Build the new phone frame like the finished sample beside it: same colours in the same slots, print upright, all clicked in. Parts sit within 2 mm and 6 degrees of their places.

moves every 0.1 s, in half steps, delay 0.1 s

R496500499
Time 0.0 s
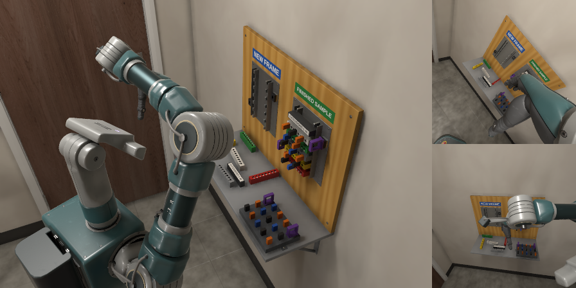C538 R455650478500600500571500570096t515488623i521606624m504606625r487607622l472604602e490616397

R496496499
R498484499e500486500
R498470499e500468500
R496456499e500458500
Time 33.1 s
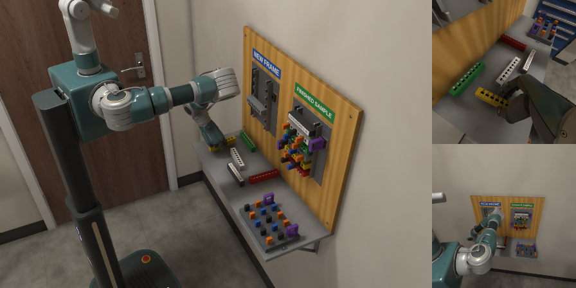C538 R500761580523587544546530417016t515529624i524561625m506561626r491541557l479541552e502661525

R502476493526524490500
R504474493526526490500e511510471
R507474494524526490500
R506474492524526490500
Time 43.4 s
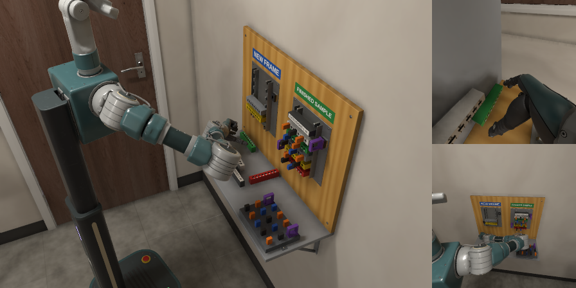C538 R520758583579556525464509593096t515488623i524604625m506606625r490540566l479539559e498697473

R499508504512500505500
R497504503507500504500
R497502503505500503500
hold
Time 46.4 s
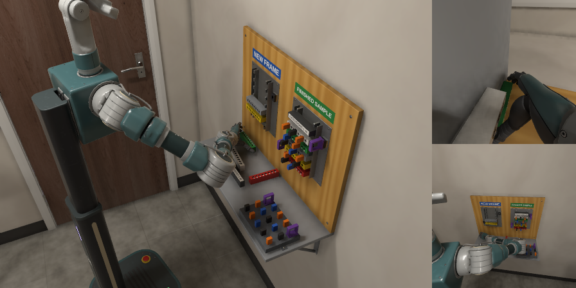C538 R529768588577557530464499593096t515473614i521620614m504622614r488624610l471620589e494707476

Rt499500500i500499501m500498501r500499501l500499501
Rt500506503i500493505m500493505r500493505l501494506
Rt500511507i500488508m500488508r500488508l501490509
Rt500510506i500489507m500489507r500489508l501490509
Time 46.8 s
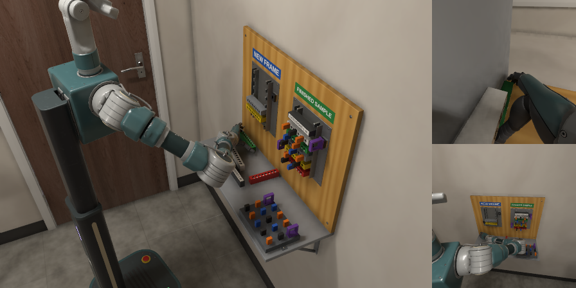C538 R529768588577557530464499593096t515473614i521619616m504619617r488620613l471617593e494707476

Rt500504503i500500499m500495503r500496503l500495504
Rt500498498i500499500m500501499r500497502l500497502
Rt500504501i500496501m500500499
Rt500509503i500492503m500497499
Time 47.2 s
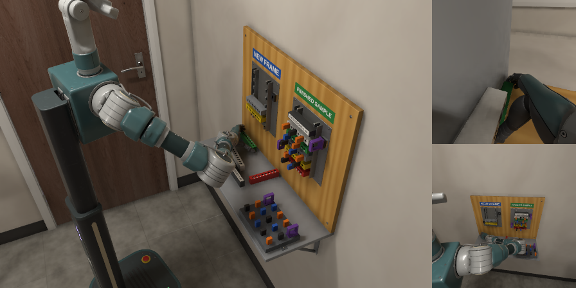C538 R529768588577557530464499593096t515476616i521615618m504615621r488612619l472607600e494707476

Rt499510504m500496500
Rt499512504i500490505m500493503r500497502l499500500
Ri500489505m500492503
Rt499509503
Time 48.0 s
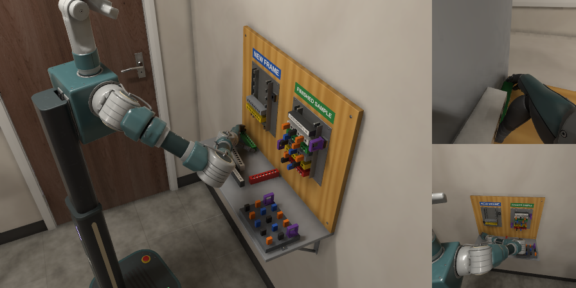C538 R529768588577557530464499593096t515480619i521615619m504615621r488608621l472605602e494707476

R487484499500506498500e506488499
R478476501500516498500e503494505
R470470503500526498500e496508511
R463470507498532499500t498508501i499488504
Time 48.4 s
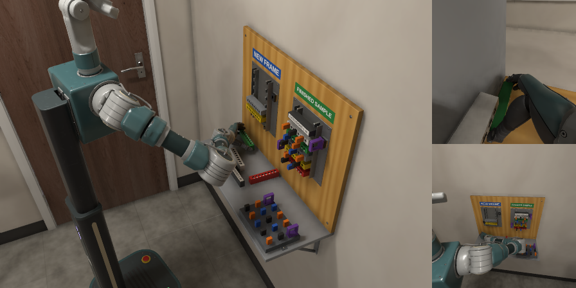C538 R526765587579556523472500596096t516480619i522615619m504615621r488608621l472605602e494706476

R461470509500536498500t497509502i499487505m500487504r500498500l500499501
R459474510500538498500t497510503m501485504r500495500l500498501
R457478510500538498500i498494503
R456486513500538500500
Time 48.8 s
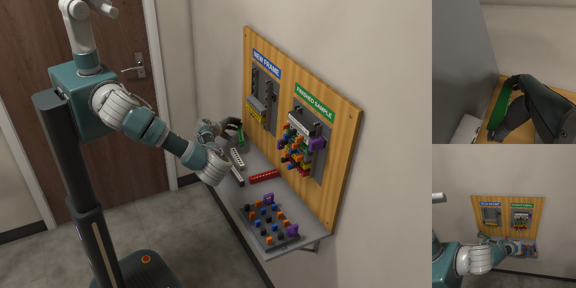C538 R518759588583556499501500600096t516481620i522606623m503615622r487606621l472601604e491713485

R455494511502538500500i498498501m502488503r501495501
R455500511502538500500t497506501i498500500m502489503
R457506510500536500500t497503500i498501499m502489503e466534564
R459512510500536500500t497501499m502490502r501495502e464530566
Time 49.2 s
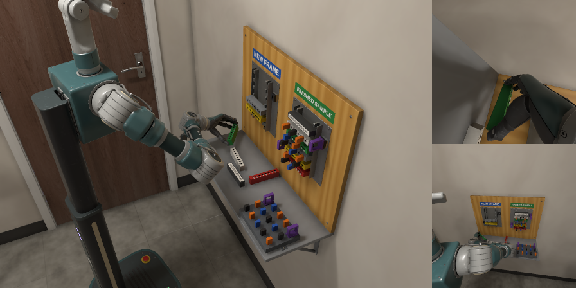C538 R510759589580557479526499597096t516482620i522607623m503616622r487606621l473600605e485720495

R461518509500538500500t498500499i499501499m502491502r501496501
R465522508500538500500t498502500m502490502
R471522509500534500500t498508502m501489502
R479518507500530500500t498514504i498499500m501489502
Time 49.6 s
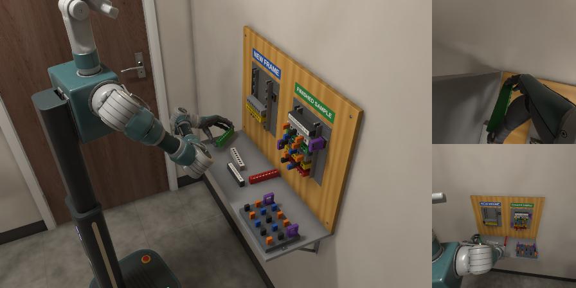C538 R501764591570557456553500585096t515479618i522607623m504614623r488604621l473600605e474728511

R487514505500524500500
R492512502500514500500i498498501m502487503r501495501
R496510501500506500500i498497501m502484503r501493502
R498512500t496509502m502486503
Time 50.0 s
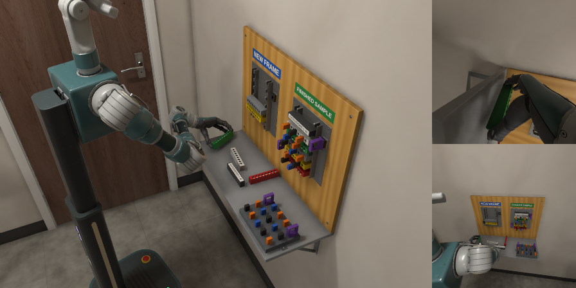C538 R499766591564557448563500578096t516483620i522608623m503616622r487607621l473600605e470729516

R496512501t495507501i498498500m502487502
R496508501t495505501m502488503
Rt495504500r501494502
Rt497506501m502485503
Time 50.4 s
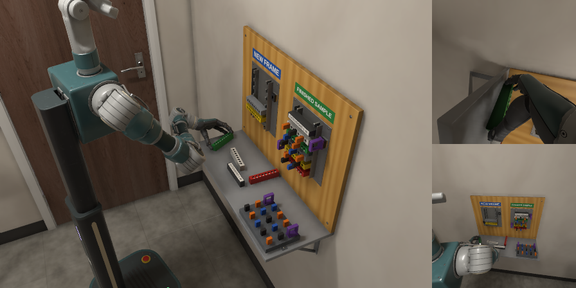C538 R499768591564557448563500577096t515482620i521607622m503616623r487606621l473600605e469729516

Rt497508502
Rt498510503i498499501r502495501
R498498499503500503500i498498501
R500498498506500507500t498509502m502487502
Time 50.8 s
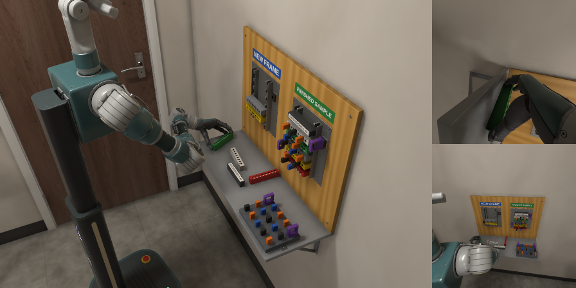C538 R499768591563558448563500577096t514482620i521607623m503615623r487606622l473600605e469729516

R501498498511500512500t498505501i499499500m502489502r501496501
R503496495516500517500t498503500i499500500r501497501
R503496495517500519500t499501500m502489502
R503496495517500519500i499500500e514498474
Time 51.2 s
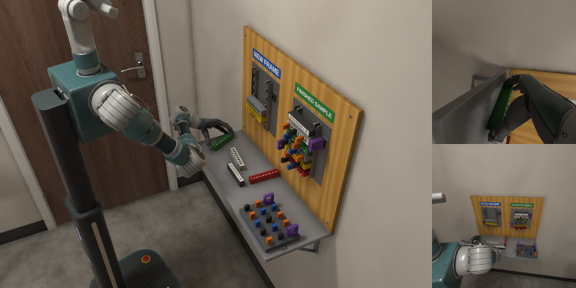C538 R500768591556570455563499577096t514481619i522607623m504615623r488605622l473600604e471730511

R501498496514500515500t499505501m501487502
R500498498509500510500t498505501i499500500m501490502r500499500l500502499
Rt500502501m500497501l500501500
Rt500499500i500501500m500501500r500501500
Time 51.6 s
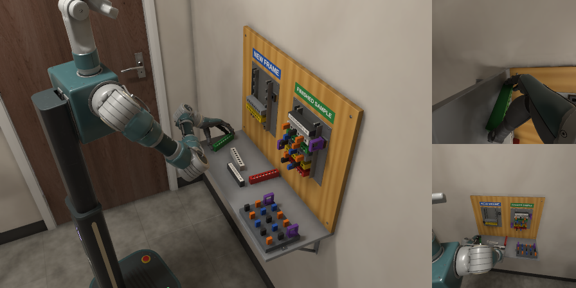C538 R500768590550577461564498577096t515481619i522607623m503615623r487605622l473601604e472730508

Rt500498499i500502499m500501499r500502500
Rt500498498i500503498m501502498r500502499l500501499
Rt499498498i500503498m501502498r501503498l500502499
Rt500495497i500508495m501506495r501509495l500506497
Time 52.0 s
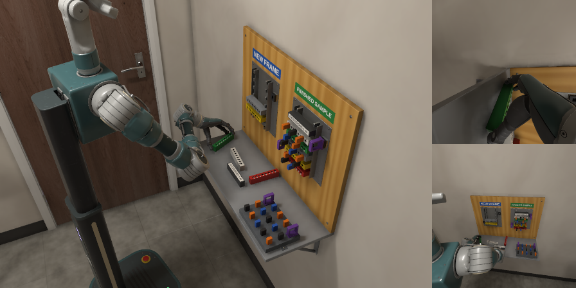C538 R500768590550577461564498577096t515478618i522609622m503618621r487606621l472601604e472730508

R498500500t497490494i500513491m500509492r501520487l500513491
Rt500492495i499513491r501518487l499515488
Rt501495496m500503496r500510492
hold
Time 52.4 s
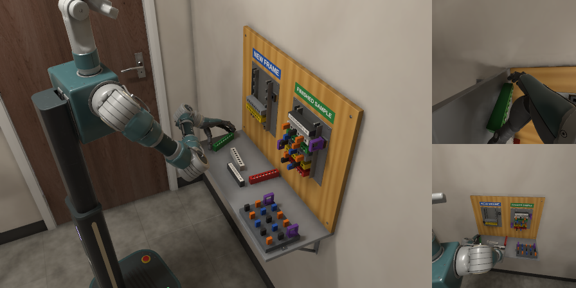C538 R500768590550577460564498577096t513469612i521623613m504626613r488625609l472616594e472730508

Rr499500501l499504496
R498498500
R495490503
R491478504
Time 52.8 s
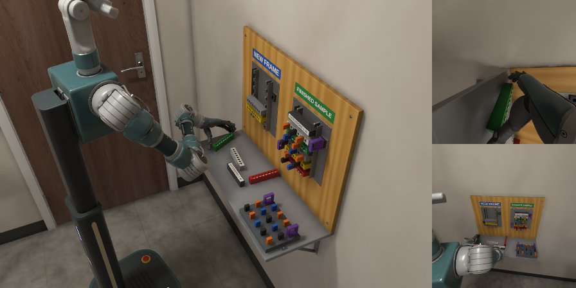C538 R500768590550577460564498577096t515468611i521625611m504626613r487626609l471621589e472730508

R487466507
R488460509
R488464509
R491474506
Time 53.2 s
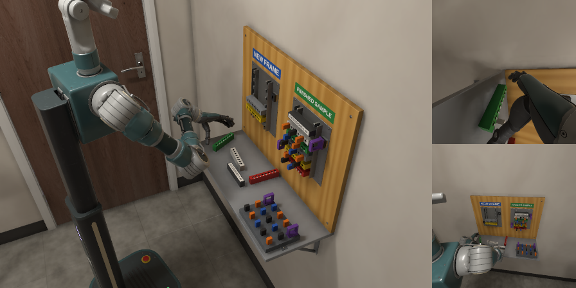C538 R498761592550577461563498577096t515468611i521625611m504626613r487626609l471621588e473729510

R495484503
R496494501
hold
hold
hold
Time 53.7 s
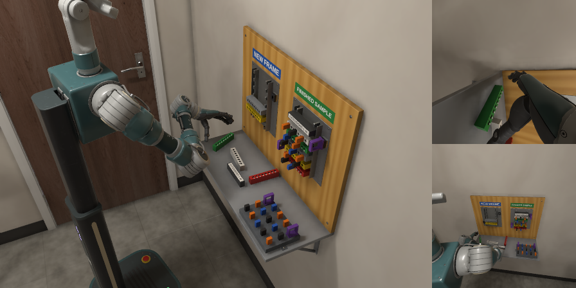C538 R498758592550577460564498577096t515468611i521625611m504626613r487626609l471621588e473729511

hold
Rt500502502i501498503m500499501r500498501
Rt500507506i502492507m501494504r500476507l500494506
Rt501513510i502485511m502488509r500436498l503463518
Rt502516510i502486509m502484511r502423471l507428503
Rt501513506i501488506m502486508r503443454l507428469
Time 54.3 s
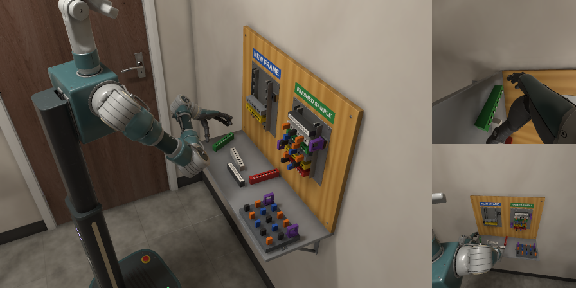C538 R498759592550577460564498577096t515475617i523618618m505620617r487596616l471610598e473729511

Rt499508503m501492504r502477464l505457457
Rt499503501r501495484l502489470
Rl500500488
Rr501500498
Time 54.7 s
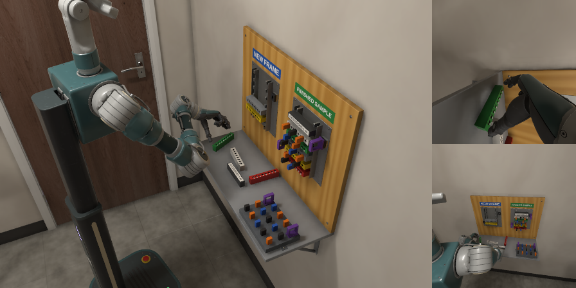C538 R498759592550577460564498577096t515488623i524606624m507607625r490540571l478538565e473729511

Rr500500498l500501497
Rt500503501i500493501m500497500r500500496l501500499
R498498500500494500500t500508501i500488501m500491500
R498498499499488502500t500512501i500485501m500488500
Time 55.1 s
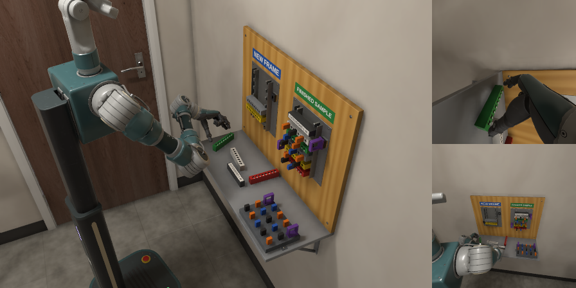C538 R498758592551577461562498578095t515491624i524599625m506603625r490540567l479539560e473728511

R497496497495482505500t500512500i500488500m500488500
R497496497494474508500t500512500i500488500m500488500
R500496498492468508500t500513500i500488500m500488500
R501498496492464508500t500514500i500488500m500488500e531480466
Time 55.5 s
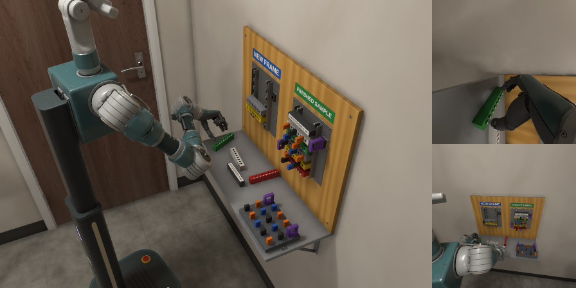C538 R498758592553578466550504587067t515504624i524584625m506589625r490540566l479539560e476727507

R501496496492464510500t500512500i500488500m500488500
R503496495492464510500t500510500i500495500m500488500
R503496495492464510500t500508500i500496500m500495500
R502498493492464510500t500502500m500495500
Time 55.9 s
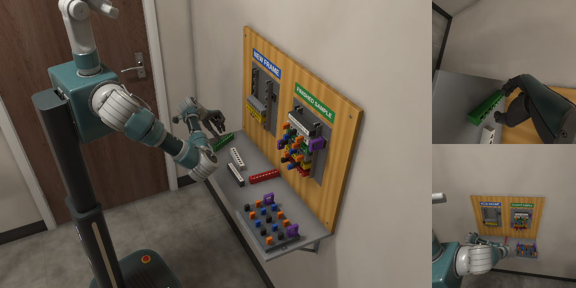C538 R499757591555580476525512596039t515519624i524572625m506574625r490540566l479539560e482723500

R502496493492464510500t500503500
R503496495492464510500i500498500
R503496495494462510500t500501500i500499500
R503496495494464510500t500501500i500501500
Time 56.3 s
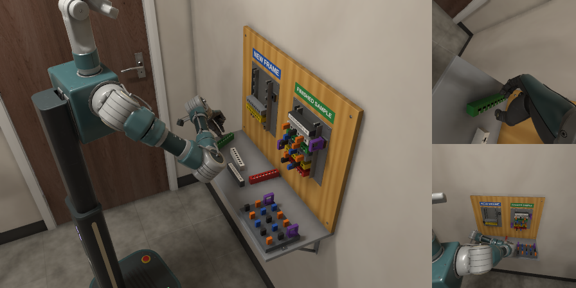C538 R500757591555583486497519598033t515522624i524570625m506571625r490540566l479539560e487718494

R502496493492464510500i500501500
R503498495492464508500
R503498495492464510500
R503498495492464510500
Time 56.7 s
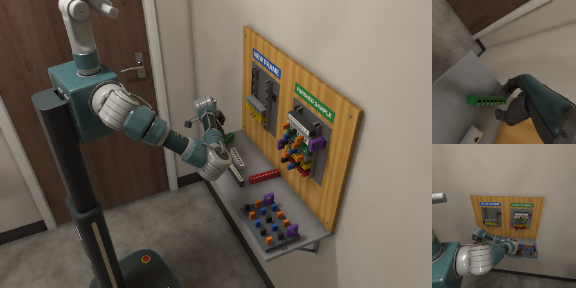C538 R501757590552586496470523593033t515523624i524571625m506571625r490540566l479539560e492712490

R501498496494464510500
R501498496494464510500
R501498498494470508500
R500498498495476505500
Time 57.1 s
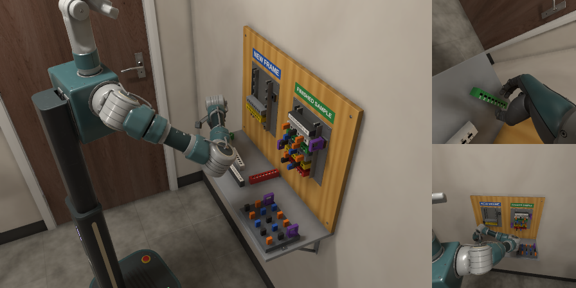C538 R502756589545589505445524580033t515523624i524571625m506571625r490540566l479539560e495707488

R498500499497482505500
R498500499499488504500
R500500498499494502500
R498500500498496500500
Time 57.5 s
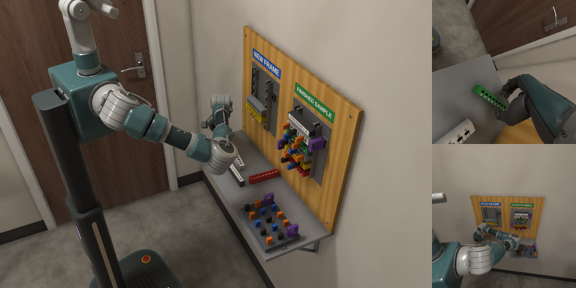C538 R502756589542591508435523572033t515523624i524571625m506571625r490540566l479539560e497705489

R496500501
hold
hold
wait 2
R496510499
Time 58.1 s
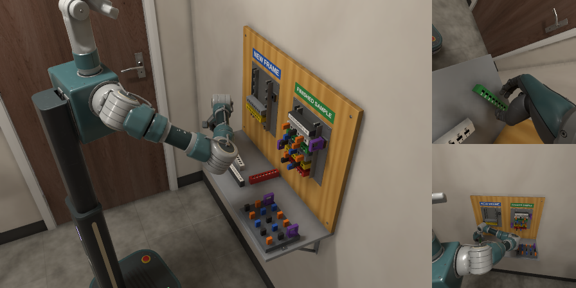C538 R502757589541591508434524572033t515523624i524571625m506571625r490540566l479539560e497705489

R496522499
R496530499500502500500e496506499
R496530501
R496526501
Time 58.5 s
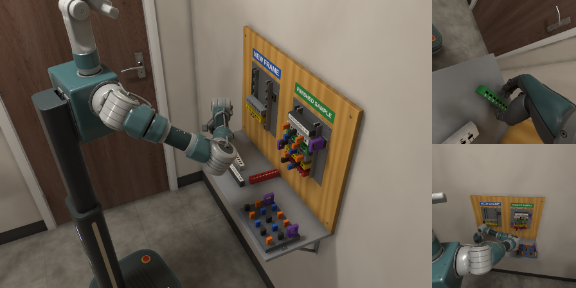C538 R502761589541591507435524572033t515523624i524571625m506571625r490540566l479539560e496706489

R496522501
R498514500
hold
hold
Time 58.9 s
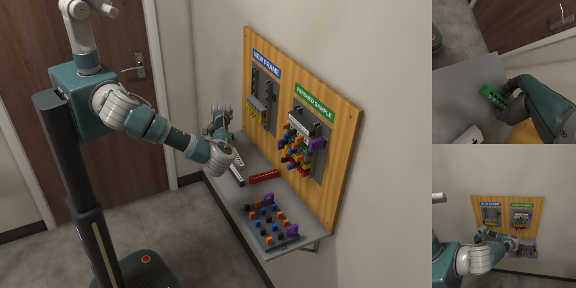C538 R502766589541591508435524572033t515523624i524571625m506571625r490540566l479539560e495707489

Rt500503500i500497500m500497500
Rt500505500i500495500m500495500
Ri500495500m500495500
Rt500504500i500495500m500495500
Rt500504500i500495500m500495500
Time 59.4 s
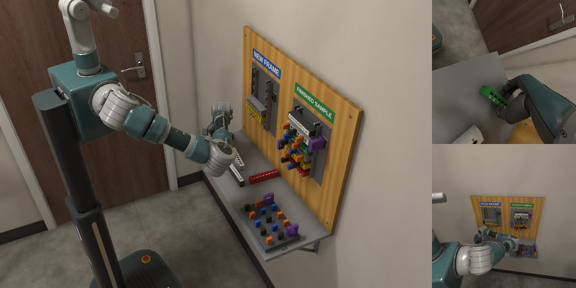C538 R502766589541591508435524572023t515527624i524566625m506566625r490540566l479539560e495707489

Rt499504500i500495500m500495500
Rt499499500i500494500m500497500
Rt500503499i500499499m500499499
Rt501508498i499498499m500498499r500501498l500500498
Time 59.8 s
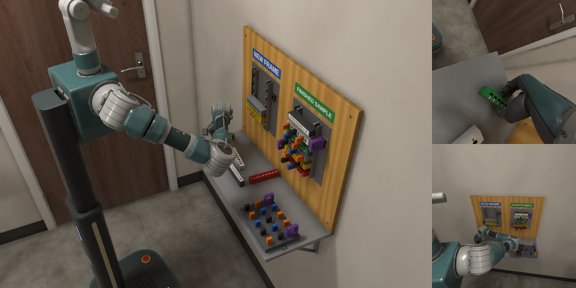C538 R502765589541591508435524572019t515527625i524561626m506562626r490540566l479539560e495707489

Rt501514496i499497498m500496498r500500497l501500497
Ri499495499m500495498r500500497
Rt501511497i499494498m499494497r500500497l501501497
Rr500500497
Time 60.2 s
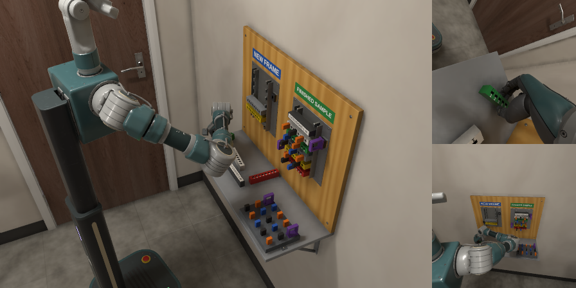C538 R502765589541591508435524572016t515531624i523562626m507563625r490540563l479539557e495707489

Rr500500497l500500498
Rm500494498r500500497l500500498
R496496501
R496488501501502498500r500501497l500501498
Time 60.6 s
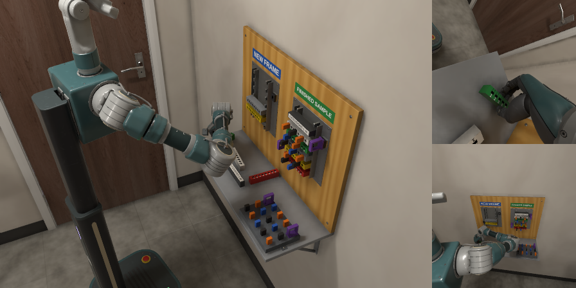C538 R502766589541591508435524572016t515531624i523562625m506562625r490540560l479540554e495707489

R498478500505504497500
R500472498509512494500
R497468497515520492500r500501498l500501499
R497462497520526489500
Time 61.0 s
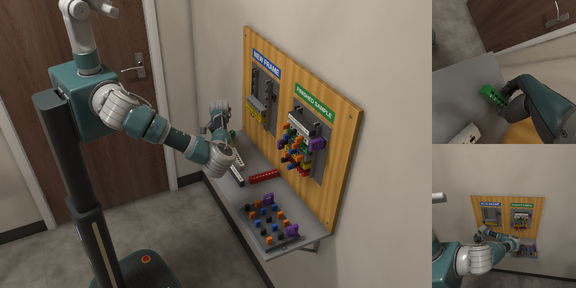C538 R502760589545589510442521579016t515531624i523562625m506562625r490541557l479541552e495707486

R497458497522528489500
R497460495524528488500r499502499l500501499
R497460495524528488500
R499460494524528488500
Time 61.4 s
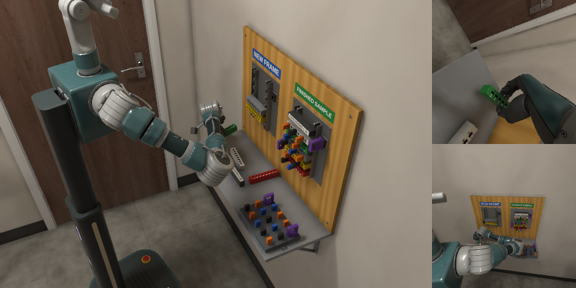C538 R502752588554583514459512590016t515531624i523562625m506562625r490542556l478542551e493709480

R499458494524528488500
R498458492526528488500
R498458492526526488500
R498458490526526488500
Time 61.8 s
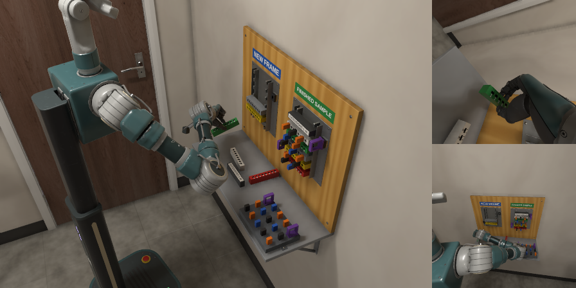C538 R503743586563576516479497598016t515531624i523562625m506562625r490543556l478542551e488714475

R500458490526526488500
R502460489528524487500
R501460487528524487500
R501458487528524487500
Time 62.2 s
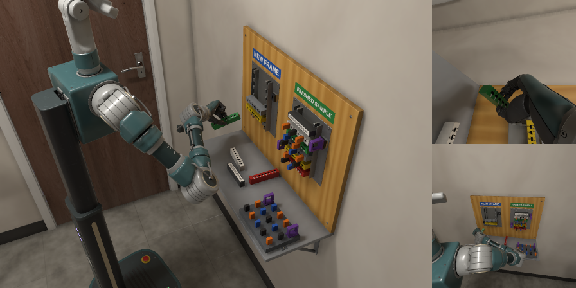C538 R504735584572567518496478598016t515531624i523562625m506562625r490543556l478542551e481721472

R503458487528522487500
R507458486530522489500
R506460484530522489500
R508460484530522489500e464524496
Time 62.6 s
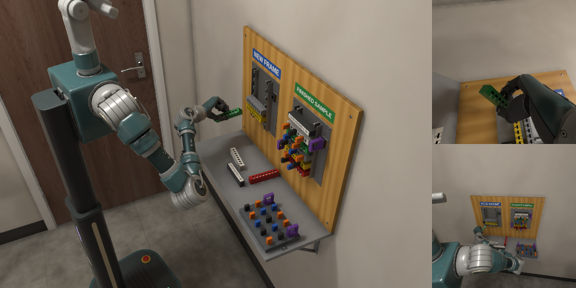C538 R506725581580557519509457590016t515531624i523562625m506562625r490543556l478542551e472728470

R510460483530520489500
R512460483530520489500
R512462483530520489500
R514464482532520488500
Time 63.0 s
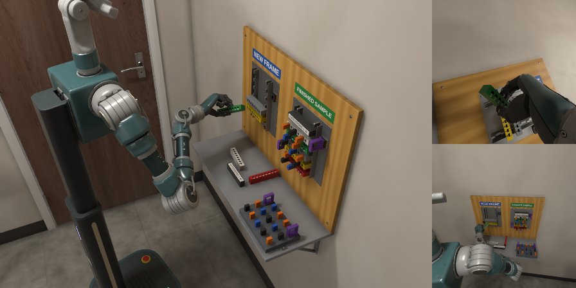C538 R509717577587546518518438576016t515531624i523562625m506562625r490543556l478542551e464733470

R516466482532518488500
R519466483533518490500e474516510
R521468483533518490500e479514515
R523472484533518490500e482514519
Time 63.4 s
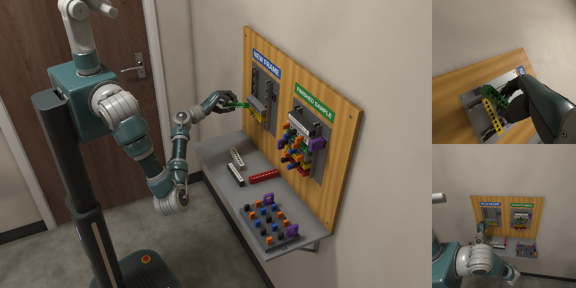C538 R513709573592536515522420556016t515531624i523562625m506562625r490543556l478542551e457737472

R525474486535516492500
R526476488535516492500
R528478487535516492500
R529482491533514492500
